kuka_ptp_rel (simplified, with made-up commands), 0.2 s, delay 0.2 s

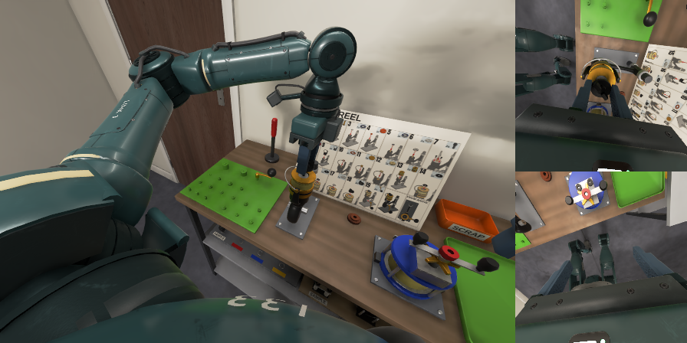R joints 131 45 -95 119 -52 98 -105, 317 -154 317, 0 0 -100, 0 -100 0, 110. L joints 108 42 -88 107 107 -99 157, 416 155 240, 0 0 -100, 100 0 0, 34. Torso joints 334. Base. Head 37 40. Camera 97 51 483, 61 46 -64, 60 -80 0

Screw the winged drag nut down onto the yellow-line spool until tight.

L: PTP_REL {A1 -0.45, A2 0.29, A3 -0.22, A4 0.55, A5 -0.45, A6 0.45, A7 0.13}
L: GRIP(1.4)
